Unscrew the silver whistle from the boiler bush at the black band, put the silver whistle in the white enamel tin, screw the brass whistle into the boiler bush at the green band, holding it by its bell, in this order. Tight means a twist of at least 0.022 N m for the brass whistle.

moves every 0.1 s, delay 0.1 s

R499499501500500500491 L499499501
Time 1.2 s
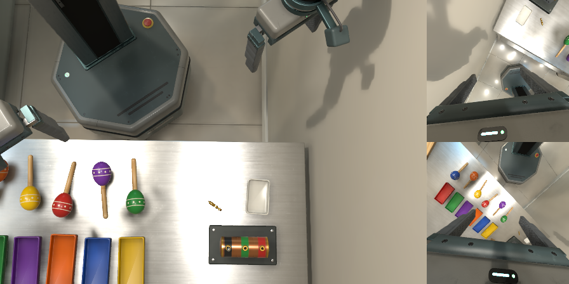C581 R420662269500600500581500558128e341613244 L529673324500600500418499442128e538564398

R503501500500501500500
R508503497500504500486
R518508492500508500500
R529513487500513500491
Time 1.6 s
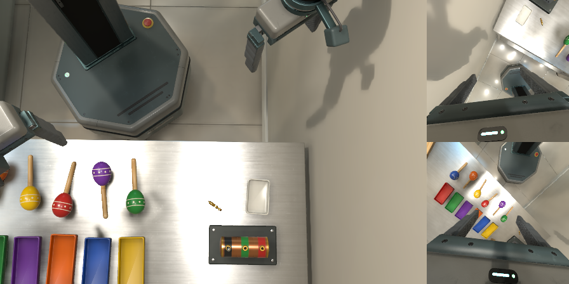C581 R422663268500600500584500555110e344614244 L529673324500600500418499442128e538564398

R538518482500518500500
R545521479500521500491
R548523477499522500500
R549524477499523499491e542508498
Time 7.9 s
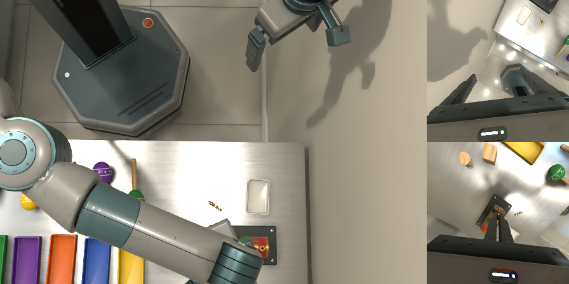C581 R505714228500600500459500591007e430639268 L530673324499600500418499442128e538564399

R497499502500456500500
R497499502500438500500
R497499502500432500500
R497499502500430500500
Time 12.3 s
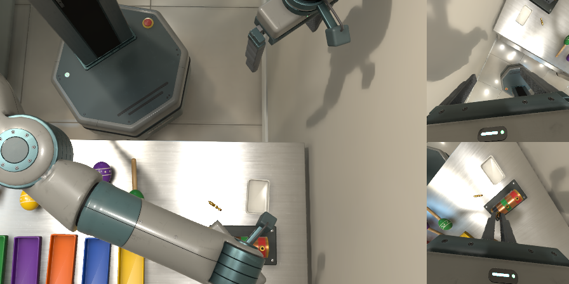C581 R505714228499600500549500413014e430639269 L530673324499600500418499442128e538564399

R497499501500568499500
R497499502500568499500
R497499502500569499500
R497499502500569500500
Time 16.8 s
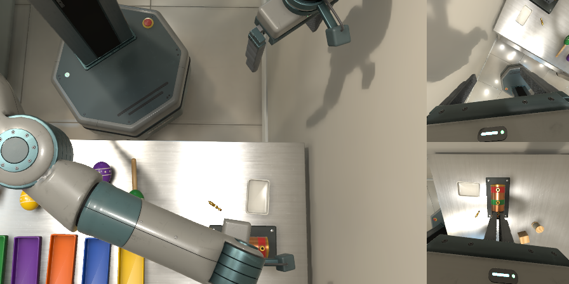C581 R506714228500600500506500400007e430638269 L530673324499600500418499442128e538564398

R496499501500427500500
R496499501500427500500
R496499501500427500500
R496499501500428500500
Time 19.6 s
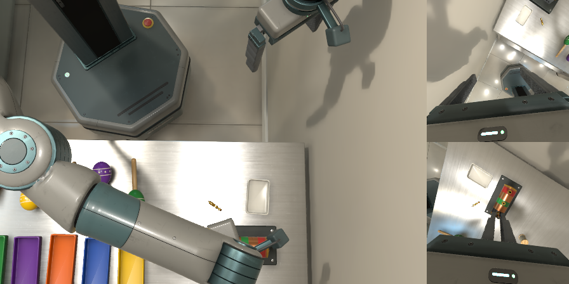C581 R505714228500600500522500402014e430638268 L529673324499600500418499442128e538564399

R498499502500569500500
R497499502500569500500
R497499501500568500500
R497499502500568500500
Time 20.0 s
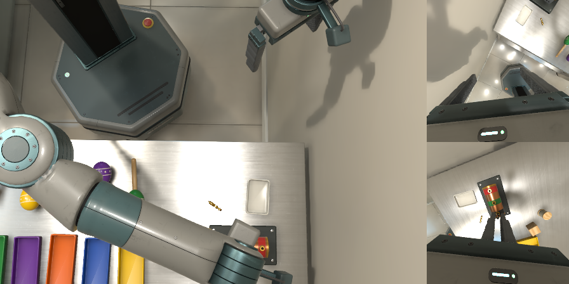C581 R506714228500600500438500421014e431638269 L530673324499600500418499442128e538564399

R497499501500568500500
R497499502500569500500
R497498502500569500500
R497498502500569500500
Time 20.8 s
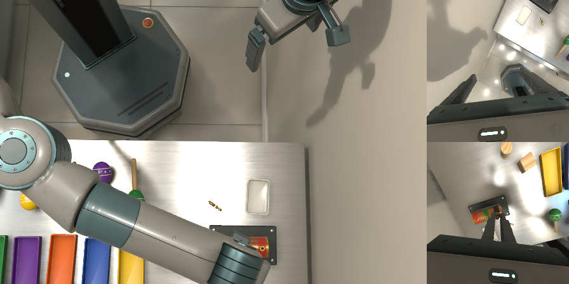C581 R505714228500600500421500561014e430638268 L529673324499600500418499442128e538564399

R497499502500569500500
R497499502500568500500
R497498502500565500500
R497498502500547500500
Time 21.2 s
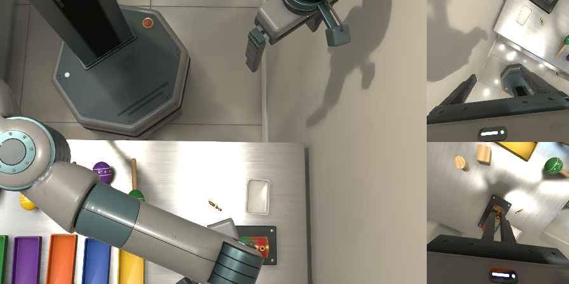C581 R505714228500600500487500599014e430638268 L529673324499600500418499442128e538564399

hold
R497499501
R497499501500502500486
hold
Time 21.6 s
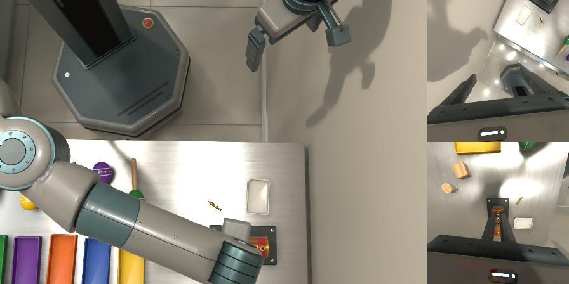C581 R505713228500600500518501598014e430638268 L529673324499600500418499442128e538564399

hold
hold
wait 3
R497499501500477500500
R497499501500454500500
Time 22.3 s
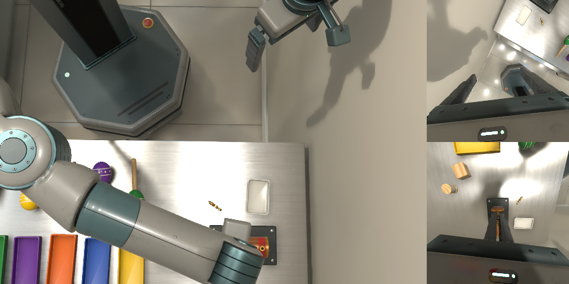C581 R505714228500600500517500598007e430638268 L529673324499600500418499442128e538564398

R497499501500436500500
R498499502500430500500
R497499502500428500500
R497499502500427500500
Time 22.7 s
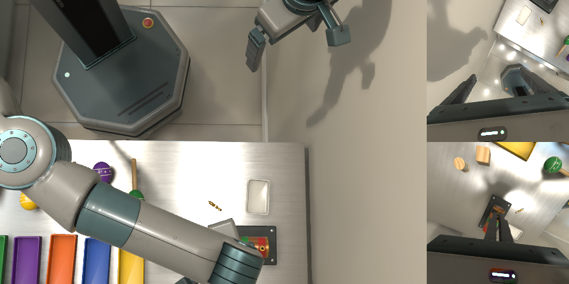C581 R505713228500600500451500587007e430638269 L529673324499600500418499442128e538564398

R497499502500427500500
R497499502500428500500
R497499503500428500500
R497499503500427500500
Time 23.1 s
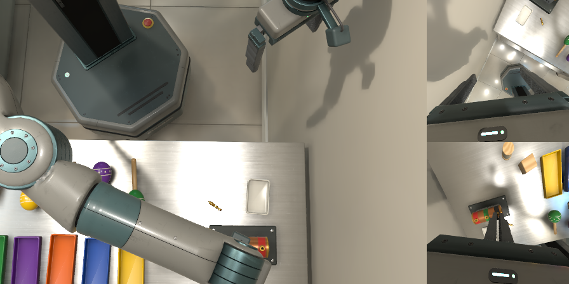C581 R506713227500600500403500523007e430638269 L530673324499600500418499442128e538564399

R496499503500427500500
R496499503500427500500
R496499503500427500500
R495499503500427500500
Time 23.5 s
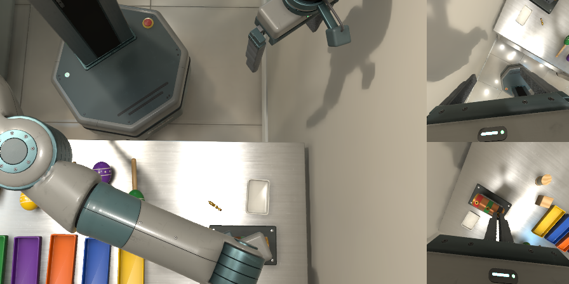C581 R506713227500600499417500444007e430638268 L530673324499600500418499442128e538564399

R495499503500428500500
R495499502500428501500
R495499502500428501500
R495499502500427501500
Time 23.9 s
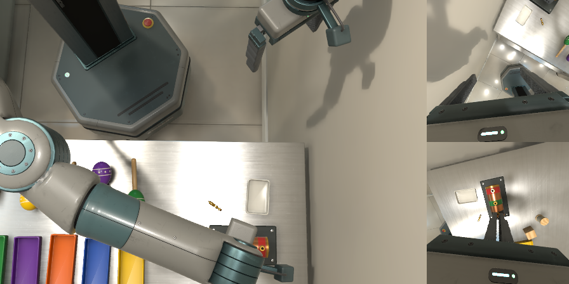C581 R506713228500600500485500401007e430638268 L530673324499600500418499442128e538564399

R495499502500427500500
R495499501500427500500
R495499501500428501500
R495499501500428501500
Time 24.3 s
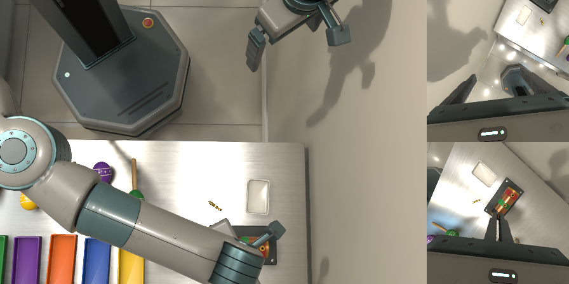C581 R506713228501600500555500416007e430638268 L530673324499600500418499442128e538564398

R495499501499428500500
R495499500499427500500
R495499500499427500500
R496499500499427500500
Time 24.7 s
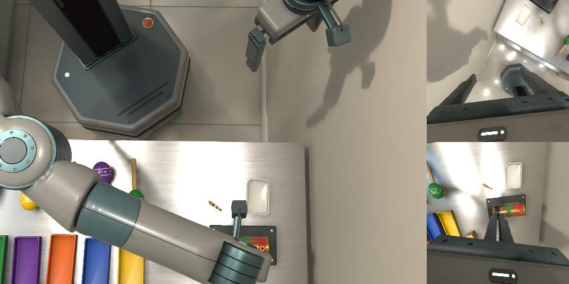C581 R506713228500600500600500494007e430638268 L529673324499600500418499442128e538564398

R496499500499428500500
R496499500499431500500
R497499500499447500500
R497499500500465500510
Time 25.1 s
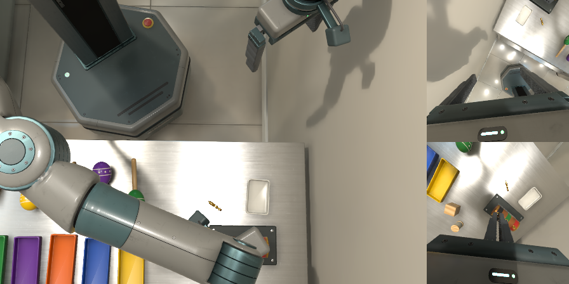C581 R506713228500600500579500561007e430638268 L529673324499600500418499442128e538564398

R497499500500483500507
R497499501
hold
R498499502499503500500
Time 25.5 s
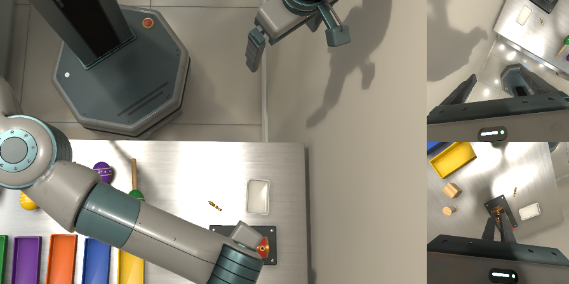C581 R505713228500600501557500582014e430638268 L529673324499600500418499442128e538564398

R498498502499522500500
R498498502500543500500
R497498502500559500500
R497499501500566500500
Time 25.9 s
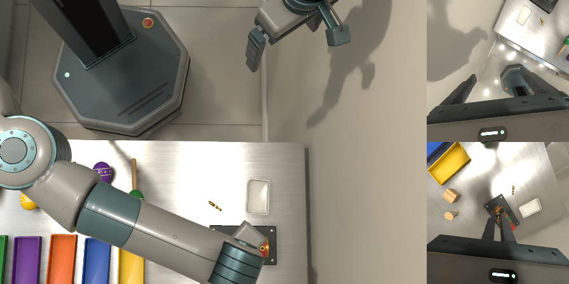C581 R505713228500600500577500563014e430638269 L530673324499600500418499442128e538564399

R497499501500568500500
R497499501500569500500
R497499502500569500500
R497499502500568499500
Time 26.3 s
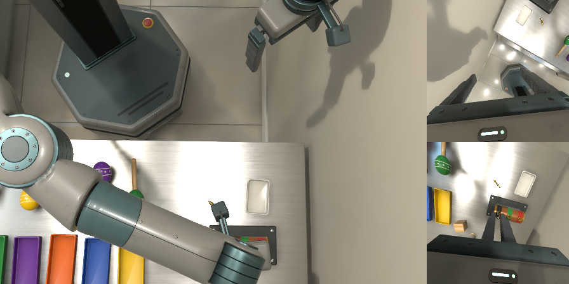C581 R505713228499600500600501492014e431638269 L530673324499600500418499442128e538564399

R497499502500568499500
R497499501500568499500
R497498501500569500500
R497498502500569500500
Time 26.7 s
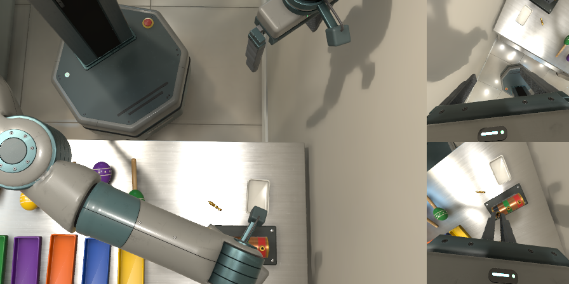C581 R505713228500600500572500431014e430638268 L529673324499600500418499442128e538564399

R498499502500569500500
R497499502500568500500
R497499501500568500500
R497499502500568500500
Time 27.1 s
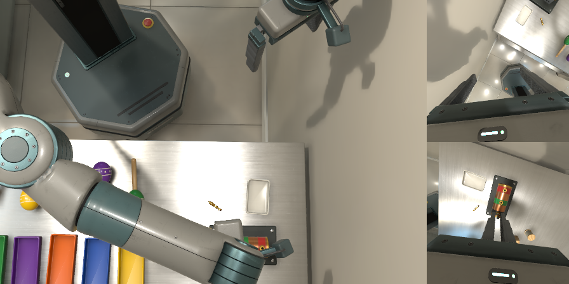C581 R505713228499600500493500400014e431638269 L530673324499600500418499442128e538564399

R497499502500569499500
R497499502500569499500
R497498501500569500500
R498498501500569500500
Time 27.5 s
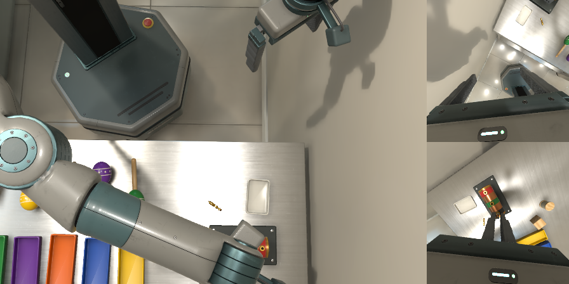C581 R505714228500600500424500435014e430638268 L529673324499600500418499442128e538564399

R498498502500568500500
R497499502500568500500
R497499501500568500500
R497499501500569500500
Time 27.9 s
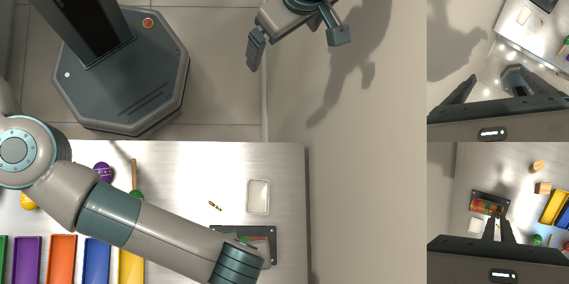C581 R506713228500600500400500507014e430638268 L530673324499600500418499442128e538564399

R497499501500569500500
R497499502500569500500
R497499502500569500500
R497498502500568500500
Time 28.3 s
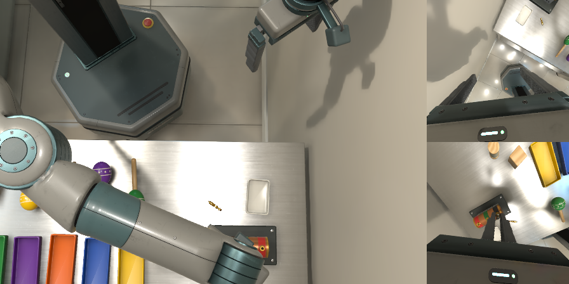C581 R505713228500600500434500575014e430638268 L530673324499600500418499442128e538564399

R497498501500568500500
R497498501500565500500
R497499502500547500500
R497499502500526500500
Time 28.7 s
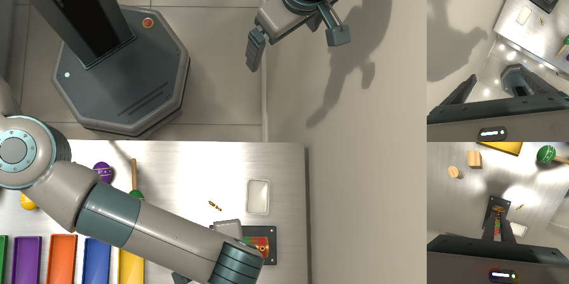C581 R505713228500600500504500600014e430638269 L529673324499600500418499442128e538564399

hold
R497499501500502499486
hold
hold
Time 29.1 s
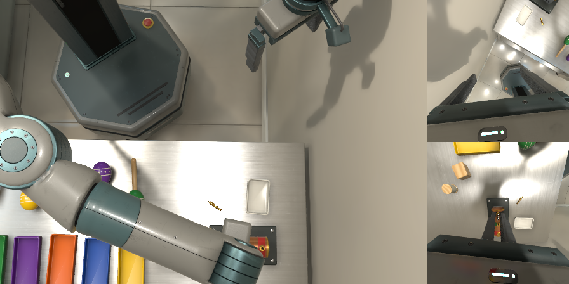C581 R505713228500600500518500598007e430638268 L529673324499600500418499442128e538564399

hold
hold
R497499501500500500500
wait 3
R497499501500477500500
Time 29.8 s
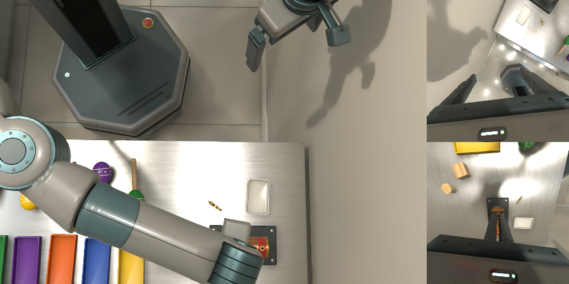C581 R505713228500600500518500598007e430638268 L530673324499600500418499442128e538564398

R497499501500454500500
R497499501500436500500
R497499502500430500500
R497499502500428500500
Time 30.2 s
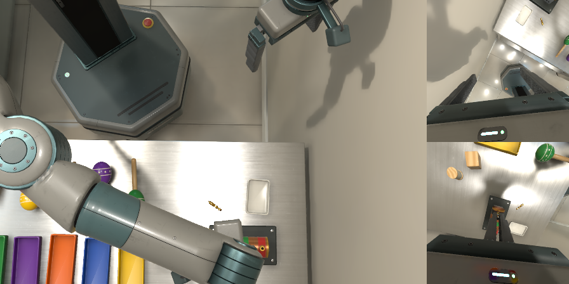C581 R505713228500600500479500598007e430638268 L530673324499600500418499442128e538564398

R497499502500428500500
R497499502500427500500
R497499502500427500500
R497499502500427500500
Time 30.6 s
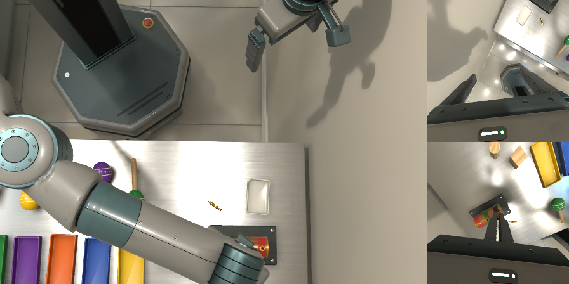C581 R506713227500600500409500542007e431638269 L530673324499600500418499442128e538564399

R496499503500428499500
R496499503500428499500
R496499503500427500500
R496499503500427500500
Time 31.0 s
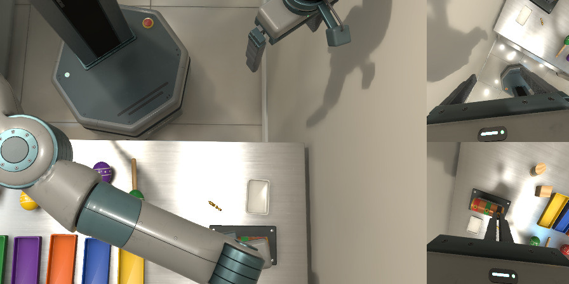C581 R506713227500600500404500472007e430638268 L530673324499600500418499442128e538564399

R496499503500427500500
R496499502500427500500
R495499502500427500500
R495499502500428500500
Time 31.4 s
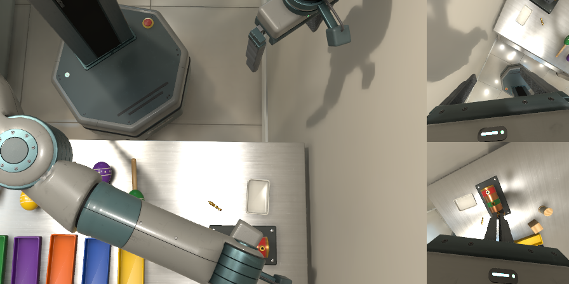C581 R506713228500600500466500406007e431638269 L530673324499600500418499442128e538564399

R495499502500428500500
R495499502500428500500
R495499501500427500500
R495499501500427500500
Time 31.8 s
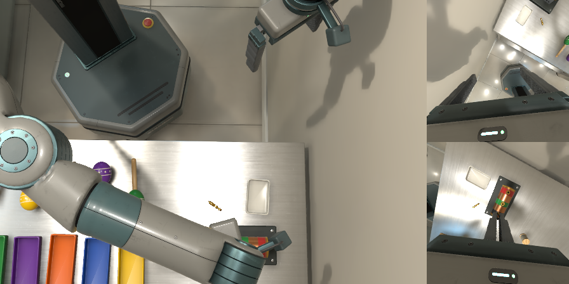C581 R506713228500600500546500411007e430638268 L530673324499600500418499442128e538564399

R495499501500427500500
R495499501499428500500
R495499501499428500500
R496499501499428500500
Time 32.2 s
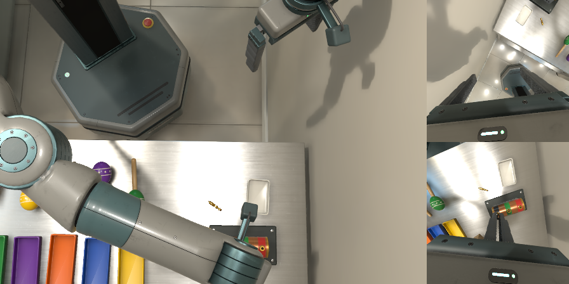C581 R506713228500600500596500474007e429638268 L530673324499600500418499442128e538564398

R496499500500427500500
R496499500500427501500
R496499500499430500500
R496499501499447500500
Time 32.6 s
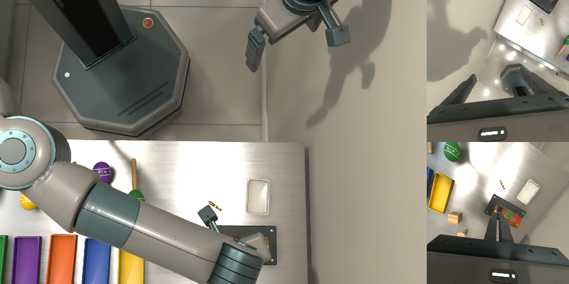C581 R506713228500600500585500553007e430638269 L529673324499600500418499442128e538564398

R497499501499466500510
R497499501500484500507
R497499501500493500500
R498498502
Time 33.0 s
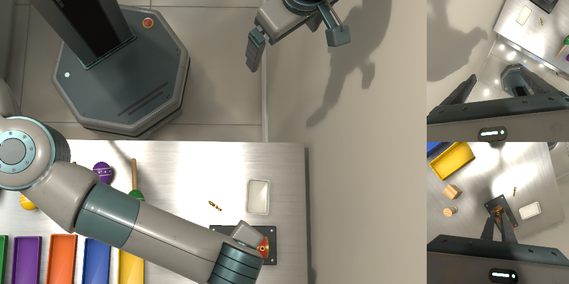C581 R505713228500600500558500582014e430638268 L529673324499600500418499442128e538564398

R498498502500503500500
R498498502500522500500
R497499502500543500500
R497499502500559500500
